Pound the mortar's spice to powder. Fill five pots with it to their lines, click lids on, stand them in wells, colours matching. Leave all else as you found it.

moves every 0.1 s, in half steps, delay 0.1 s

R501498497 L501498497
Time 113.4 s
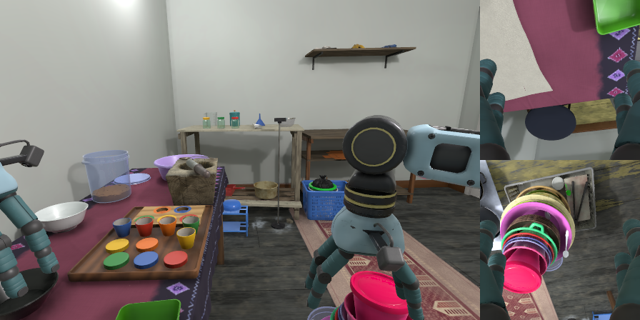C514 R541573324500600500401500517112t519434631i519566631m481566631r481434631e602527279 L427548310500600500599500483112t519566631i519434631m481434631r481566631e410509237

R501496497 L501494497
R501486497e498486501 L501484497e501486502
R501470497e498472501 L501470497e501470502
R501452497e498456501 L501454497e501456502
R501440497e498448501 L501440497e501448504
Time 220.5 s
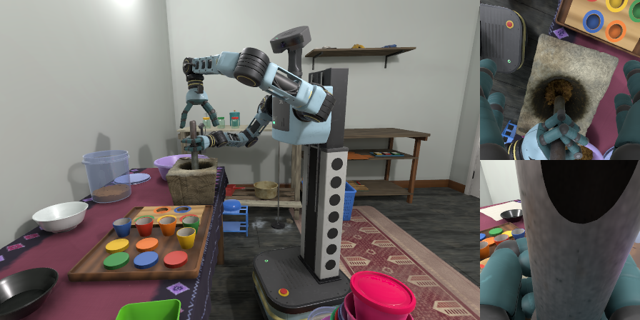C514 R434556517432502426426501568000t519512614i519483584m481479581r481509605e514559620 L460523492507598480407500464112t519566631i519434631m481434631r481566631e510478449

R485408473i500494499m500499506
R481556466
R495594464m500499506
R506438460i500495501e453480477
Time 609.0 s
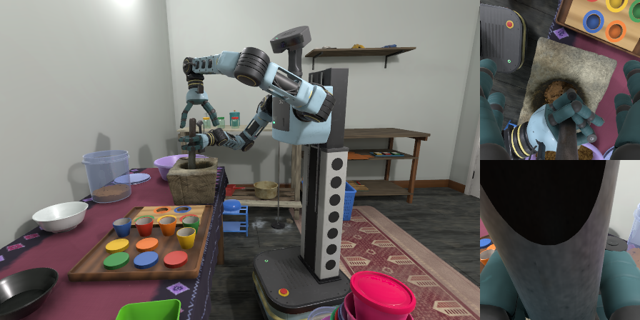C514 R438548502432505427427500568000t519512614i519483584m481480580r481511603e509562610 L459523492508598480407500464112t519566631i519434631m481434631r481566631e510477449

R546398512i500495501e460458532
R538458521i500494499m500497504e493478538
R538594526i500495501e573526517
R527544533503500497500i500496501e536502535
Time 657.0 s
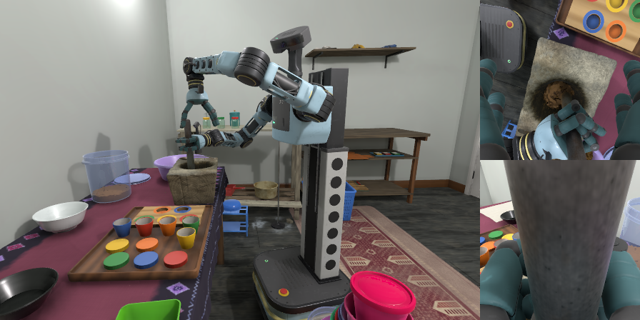C514 R432546508432505426426500568000t519513614i519483584m481480580r481511603e504556615 L459523492508598480407500464112t519566631i519434631m481434631r481566631e510477449

R515422487i500494501r500508488e456458506
R516418484i500494499e451456512
R513564481e531536473
R517582486m500496503e532536481
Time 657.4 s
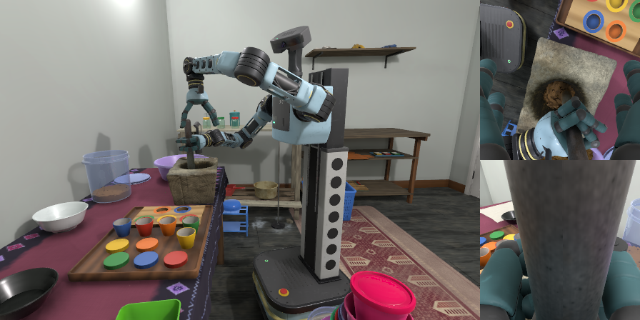C514 R433546506432505426426500568000t519513614i519483584m481480580r481511603e504557613 L459523492508598480407500464112t519566631i519434631m481434631r481566631e510477449

R516422491i500495501e456458508
R513422496i500494499e453454517
R506564494m500497503e534532481
R524582496e542536493
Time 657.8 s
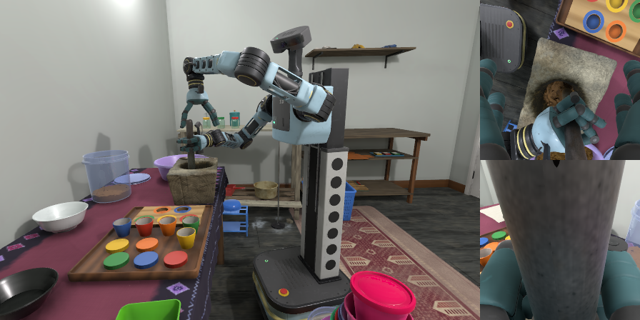C514 R434546504432505426426500568000t519513614i519483584m481480580r481510603e504557613 L459523492508598480407500464112t519566631i519434631m481434631r481566631e510477449

R542420501i500495501e470464518
R558410502i500494499e468460531
R559552500e556532505
R558608502e574548501
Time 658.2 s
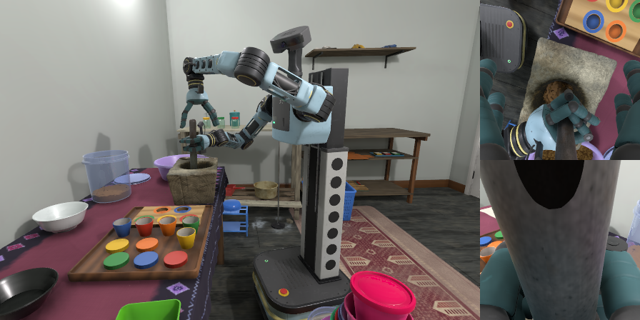C514 R439545504432505426426500568000t519513614i519483584m481480580r481510603e506558614 L459523492508598480407500464112t519566631i519434631m481434631r481566631e510477449

R537446505i500495501e482478516
R525404507i500494500e448450527
R510532505500500500500i500495501e522512503
R513594515505500496500e549524509
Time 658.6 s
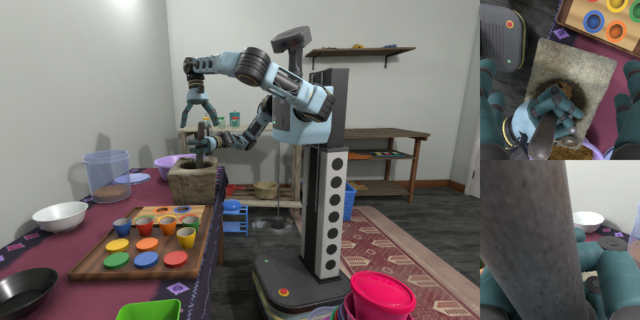C514 R445545505432504427426500568000t519513614i519483584m481480580r481510603e508559616 L459523492508598480407500464112t519566631i519434631m481434631r481566631e510477449

R509452533e479456540
R509398548e455424563
R500516552502500499500e525484545
R503618547i500496501m500497504e576528522
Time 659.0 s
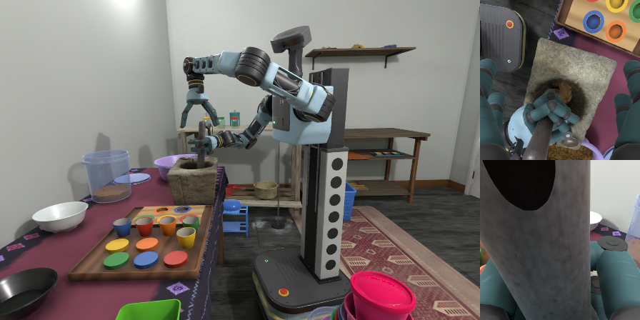C514 R445545510432505427426500568000t519513614i519483584m481480580r481510603e510555622 L459523492508598481407500464112t519566631i519434631m481434631r481566631e510477449

R500506534e505476534
R505378522e432414545
R496464514m500497504r500508488e470464524
R499612509m500497504r500508488e555544482
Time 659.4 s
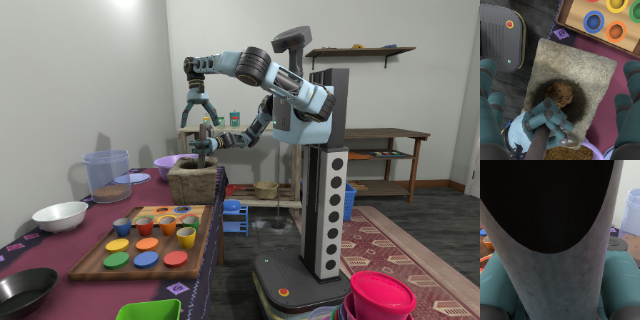C514 R444545515432503427427500568000t519513614i519483584m481479580r481510603e510552626 L460523492508598481407500464112t519566631i519434631m481434631r481566631e510478449

R493584504505498496500e529526493
R487416504e438432522
R482330510m500498505r500508488e391378541
R489344510m500498505e410392535
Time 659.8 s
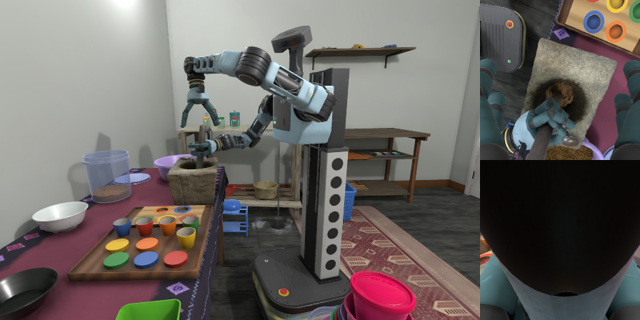C514 R442548515433504426426501568000t519513614i519483584m481479581r481510604e508550626 L460523491507598481407500464112t519566631i519434631m481434631r481566631e510478449

R504416505r500508488e452432520
R511464501506500498500e479468507
Rm500499506e488484502
Re490488501
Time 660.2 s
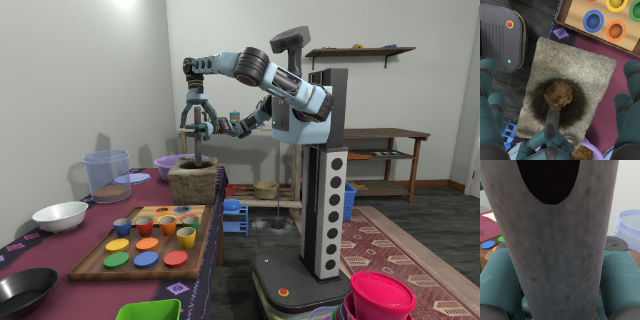C514 R441533517433504426426500567000t519513614i519483584m481479581r481510604e503543628 L460522492507598480407500464112t519566631i519434631m481434631r481566631e510477449

Re490488503
Re490488503
Re490488503
Re490488503
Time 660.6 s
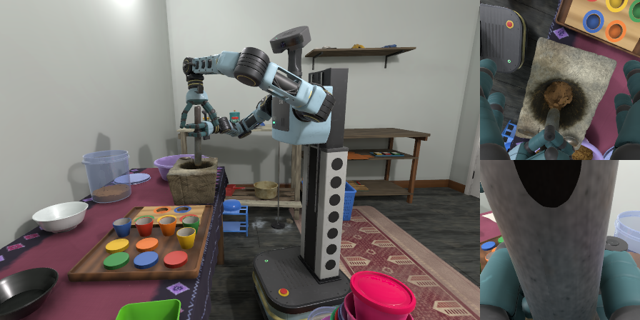C514 R441533517433504426426500567000t519513614i519483584m481480581r481510603e503543628 L459523492508598480407500464112t519566631i519434631m481434631r481566631e510477449

R499516498e497500499
R475630495503500497500e541568472
R458728495e581622438
R464620493e524552469
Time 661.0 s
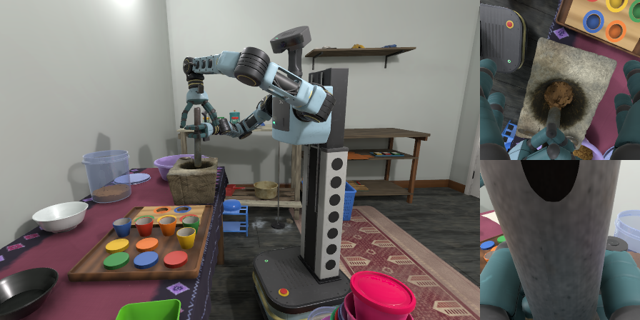C514 R438542516433504426426500568000t519513614i519483584m481480580r481510603e509553624 L460522492507598480407500464112t519566631i519434631m481434631r481566631e510477449

R486424494r500508488e437430514
R497418497i500494499e435426525
R499566496e517526482
Re543558471
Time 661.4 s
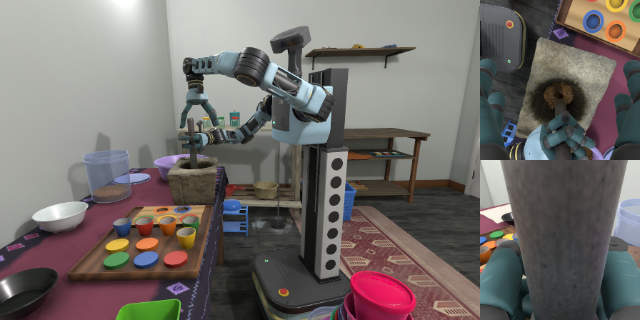C514 R434544515433504426426500568000t519513614i519483584m481480580r481510603e506551624 L459523492508598480407500464112t519566631i519434631m481434631r481566631e510477449

R503484495i500495501e478476505
R504374499i500494499m500498505e428406532
R501474497e475476508
R503620497e551562469
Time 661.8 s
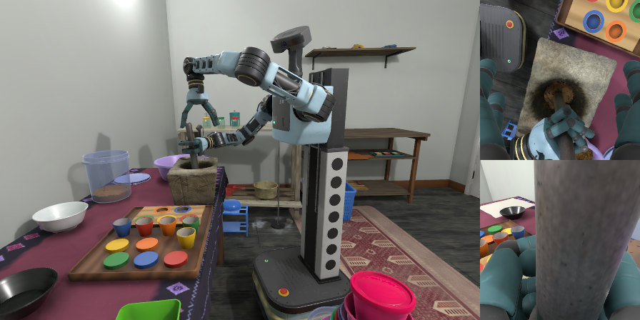C514 R433545514432504426426500568000t519513614i519483584m481480580r481510603e503548624 L459523492508598480407500464112t519566631i519434631m481434631r481566631e510477449

R504566494i500494500e516530484
R502394493i500494499m500498504e438424518
R501412491e439432520
R496568489e522538472
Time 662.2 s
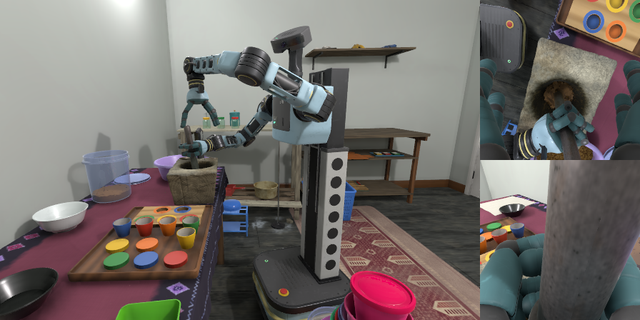C514 R432547513432504426426501568000t519513614i519483584m481480580r481510603e502548623 L460523492508598480407500464112t519566631i519434631m481434631r481566631e510478449

R507618483m500497504e547570462
R511482475i500494500r500508488e481496485
R517354469i500494499e423430502
R514422466504500499500m500498505e458474488
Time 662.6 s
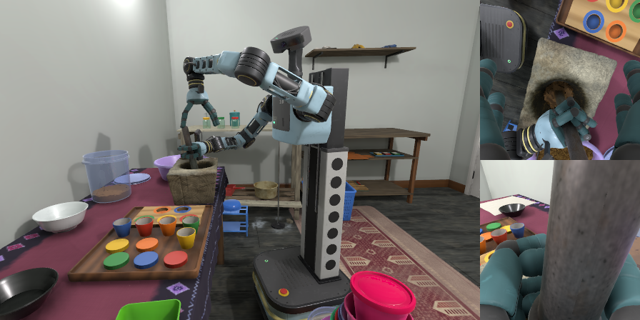C514 R432552510433505426426501568000t519513614i519483584m481480580r481510603e503553619 L460523492507598480407500464112t519566631i519434631m481434631r481566631e510478449

R518572465e529550459
R521670468i500494500e580598441
R531524479502500499500i500495501e515524482
R550370492i500494499r500508488e444440522
